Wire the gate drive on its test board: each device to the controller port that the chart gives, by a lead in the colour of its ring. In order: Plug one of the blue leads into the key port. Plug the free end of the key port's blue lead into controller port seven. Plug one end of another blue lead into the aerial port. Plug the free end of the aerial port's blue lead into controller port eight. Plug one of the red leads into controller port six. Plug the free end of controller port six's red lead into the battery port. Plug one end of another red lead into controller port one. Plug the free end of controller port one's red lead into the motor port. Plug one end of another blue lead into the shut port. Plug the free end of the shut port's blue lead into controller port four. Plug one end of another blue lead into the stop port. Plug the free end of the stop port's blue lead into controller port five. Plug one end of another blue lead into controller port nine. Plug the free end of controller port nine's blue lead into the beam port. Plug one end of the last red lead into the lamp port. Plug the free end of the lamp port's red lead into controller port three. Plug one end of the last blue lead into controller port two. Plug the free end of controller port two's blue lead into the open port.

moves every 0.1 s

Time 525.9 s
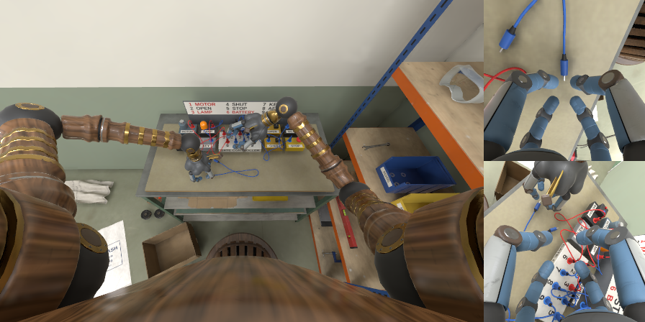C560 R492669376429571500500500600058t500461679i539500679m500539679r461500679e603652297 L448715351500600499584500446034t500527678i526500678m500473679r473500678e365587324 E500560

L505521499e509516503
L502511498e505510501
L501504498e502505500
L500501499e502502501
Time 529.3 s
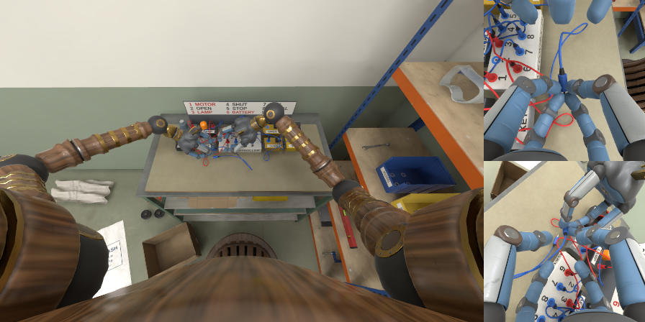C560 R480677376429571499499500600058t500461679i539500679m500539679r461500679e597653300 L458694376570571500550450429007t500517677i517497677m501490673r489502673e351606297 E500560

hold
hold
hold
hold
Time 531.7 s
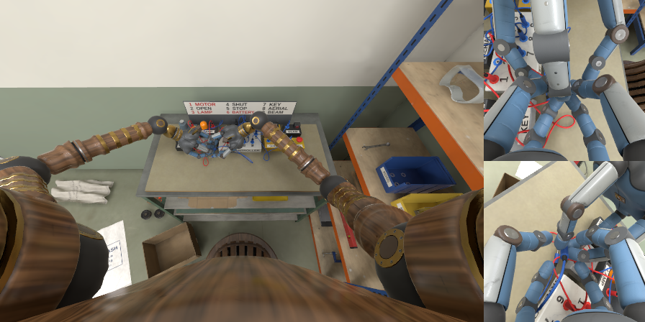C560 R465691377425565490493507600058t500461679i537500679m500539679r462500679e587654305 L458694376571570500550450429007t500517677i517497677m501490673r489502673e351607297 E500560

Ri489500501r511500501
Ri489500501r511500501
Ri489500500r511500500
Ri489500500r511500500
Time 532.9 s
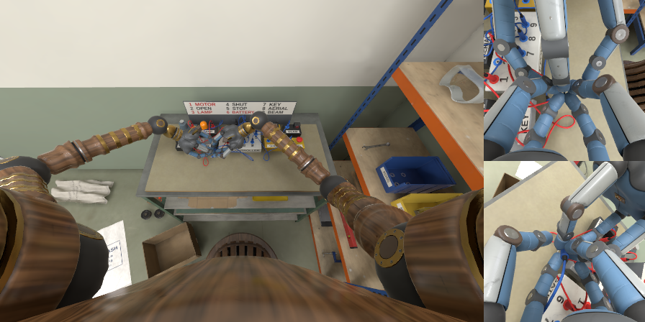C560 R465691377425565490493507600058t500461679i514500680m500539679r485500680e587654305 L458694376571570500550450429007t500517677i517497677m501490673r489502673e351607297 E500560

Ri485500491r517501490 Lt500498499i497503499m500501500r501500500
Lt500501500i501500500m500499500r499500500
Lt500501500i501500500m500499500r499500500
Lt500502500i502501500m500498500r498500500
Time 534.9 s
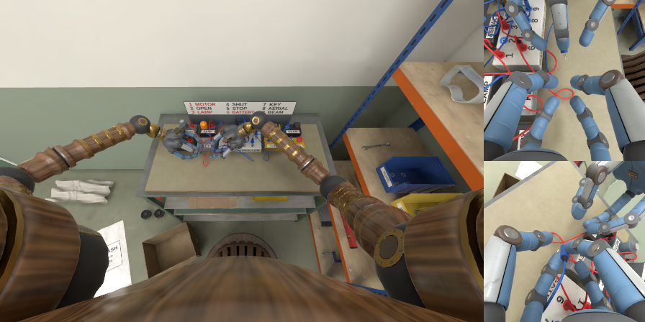C560 R466691377425565490493507600058t500461679i515499679m500539679r486499679e587654305 L440693376571570500550450429034t500527679i527500679m500474679r473500679e346606288 E500560

L501500499500500501500
hold
hold
R501499498
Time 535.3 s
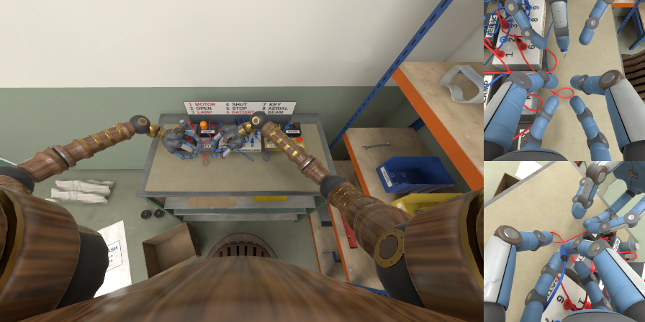C560 R465691377425565490493507600058t500461679i515499679m500539679r486499679e587654305 L440693376571571500550450429034t500527679i527500679m500474679r473500679e346605288 E500560

Rt500514500i497501500m500489501r502501500
Rt500514503i495502499r504502499
Rt500514503i492502498m500489501r505502499
Rt500516499i490501496m500489500r509502497
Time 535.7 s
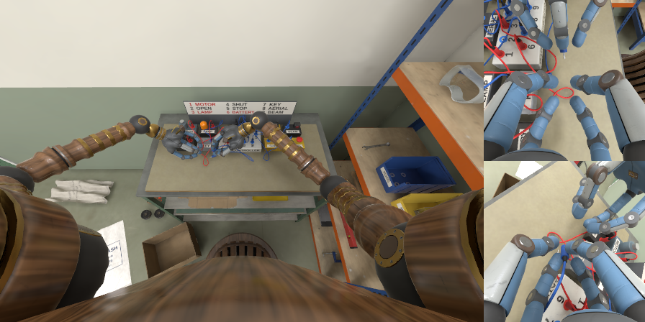C560 R466691377425565490493507600032t500476682i514501681m500528680r484501681e587654305 L440693376571571500550450429034t500527679i527500679m500474679r473500679e346605288 E500560

Ri489500494m500489500r512500494
Ri488499492m500489499r515499491
Ri490498493m500489498r515497491
hold
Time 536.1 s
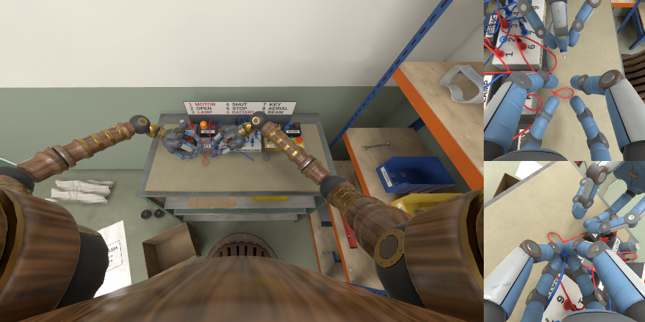C560 R466691377425565490493507600011t500486680i514500680m500516680r485500680e587654305 L440693376571571500550450429034t500527679i527500679m500474679r473500679e346605288 E500560

Ri499499499r503499498
Rt500503498i497500498m500492497r504500497
Rt500505497i495500498m500489496r507500495
Rt500507496i493500497m500487495r510500494
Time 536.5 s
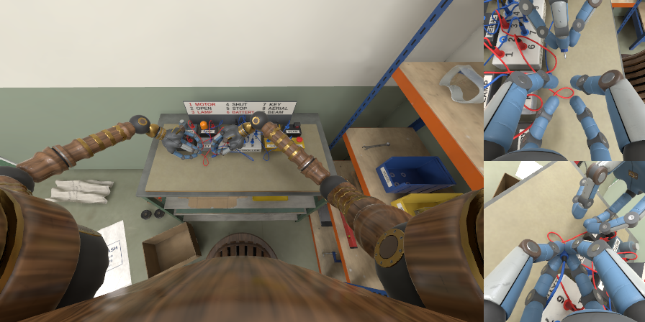C560 R466691377425565490493507600009t500486680i514500680m500515681r485500680e587654305 L440693376571571500550450429034t500527679i527500679m500474679r473500679e346605288 E500560

Rt500509496i491501497m500485493r512500493
Rt500511495i489501495m500484491r515500492
Rt500505497i493501496m500491495r507500496
Rt500513492i480500488m500478487r519500489
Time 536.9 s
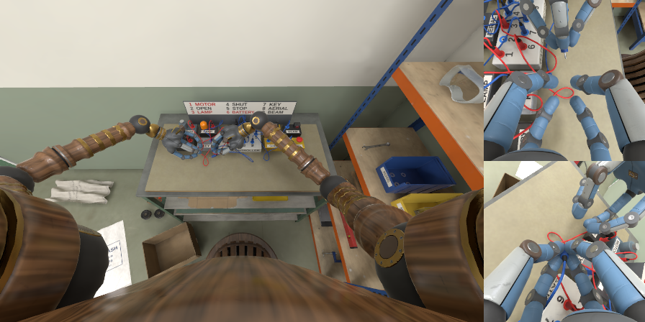C560 R466691377425565490493507600009t500486680i514500680m500514681r485500680e587654305 L440693376571571500550450429034t500527679i527500679m500474679r473500679e346605288 E500560

Rt500521486i469500479m500467478r530500480
Rt500524484i466500475m500463474r534500476
hold
Rt500523485i467500476
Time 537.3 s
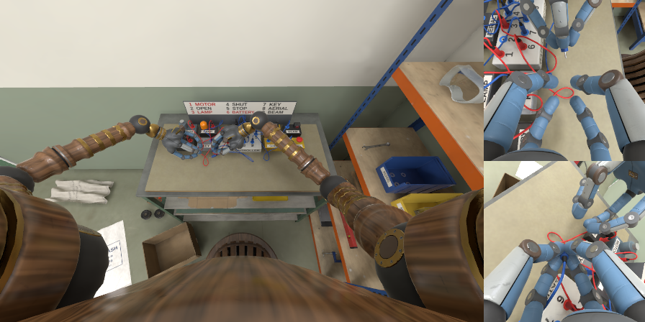C560 R466691377425565490493507600007t500487679i513500679m500513680r486500679e587654305 L440693376571571500550450429034t500527679i527500679m500474679r473500679e346605288 E500560

hold
hold
R503492503499501498500 L495495499
R505486510497504493500 L492491499500500501500
R511485526494510484500 L501486500502502505500
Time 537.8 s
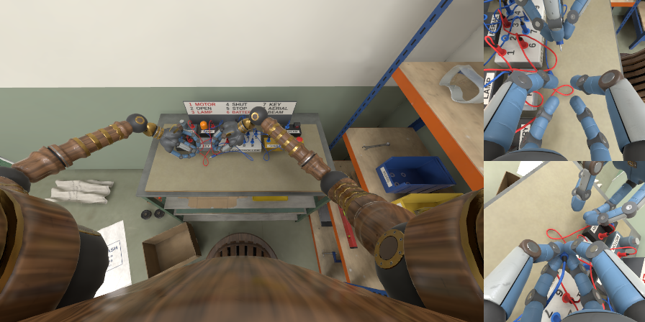C560 R467688380430571491498511599007t500487679i513500679m500513680r486500679e588651309 L437691376570572500551451429034t500527679i527500679m500474679r473500679e345604288 E500560

R516488540491516476500 L514485502504505510500
R517490543492519473500 L524490508506509518500e511454549
R516494539494520474500 L530497513508513526500e524455563
R515497538496521474500 L531504514509516530500e536481560
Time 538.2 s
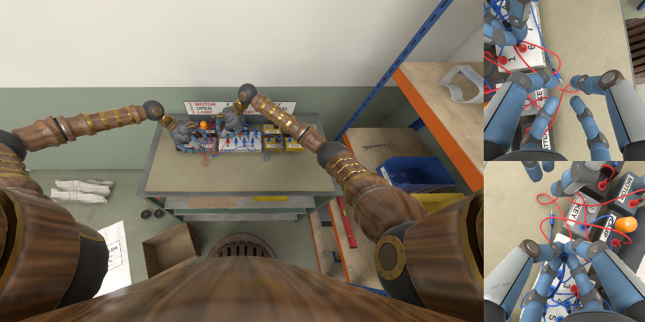C560 R475685399460592497532517593007t500487679i513500679m500513680r486500679e582633328 L447689380545589499550474417034t500527679i527500679m500474679r473500679e349588305 E500560

R516499540499524472500 L523524509507519533500e546512553
R516502542501526471500 L514539505506520534500e553532546
R514516539503524474500 L507538502504515527500e545535531
R513529531504520479500 L503527499502508517500e531523519
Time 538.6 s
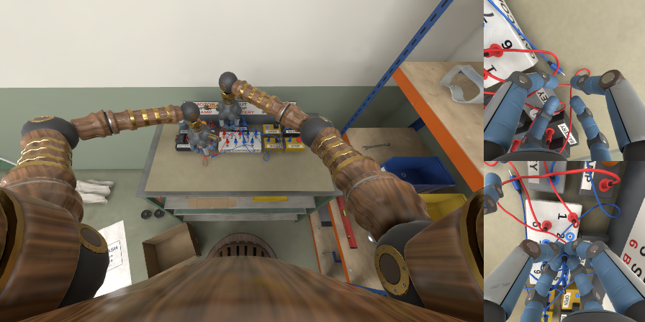C560 R482691417499600505566497575007t500487679i513500679m500513680r486500679e563616342 L450703382504600499533498406034t500527679i527500679m500474679r473500679e367596322 E500560

R510530517504512487500 L500515498501504508500
R506522506
R504513499
R504505498501500500500
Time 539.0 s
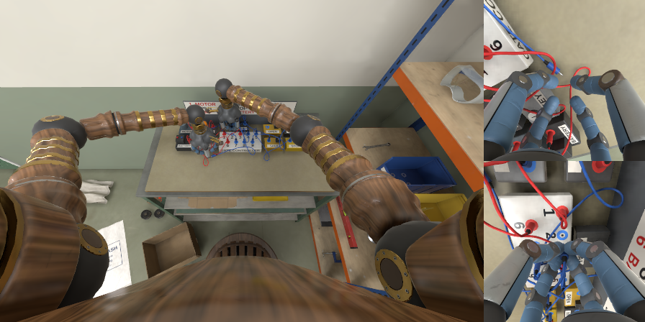C560 R485699420507599507570490570007t500487679i513500679m500513680r486500679e555616342 L451706382500600500531500405034t500527679i527500679m500474679r473500679e371598325 E500560

hold
hold
hold
R500499498
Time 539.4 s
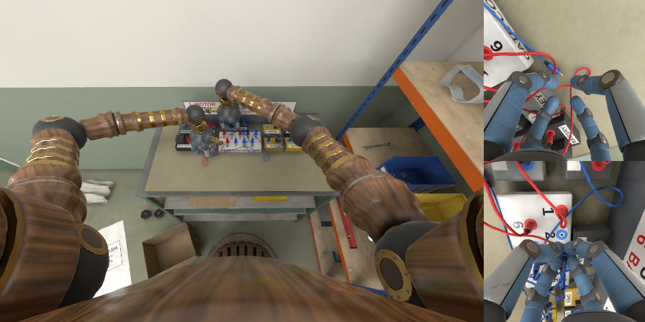C560 R484699421507599508570490570007t500487679i513500679m500513680r486500679e554616342 L450706382500600500531500405034t500527679i527500679m500474679r473500679e371599325 E500560

hold
R500498497 L501499498
hold
hold
R501499499
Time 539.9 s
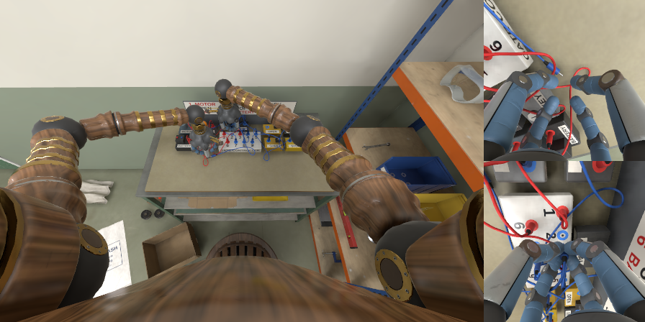C560 R484699420507599508570490570007t500487679i513500679m500513680r486500679e554616342 L450706382500600500531500405034t500527679i527500679m500474679r473500679e371599325 E500560

hold
R501502499
R501509500
R501513500e488498500
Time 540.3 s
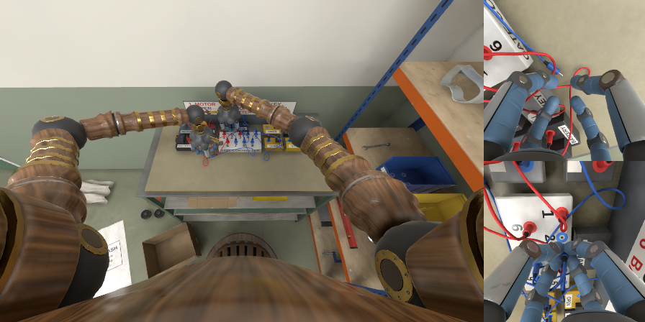C560 R484702421507599507570490570007t500487679i513500679m500513680r486500679e553616342 L450706382500600500531500405034t500527679i527500679m500474679r473500679e371599325 E500560

R500512499
R501509499
R502508498
R502506499
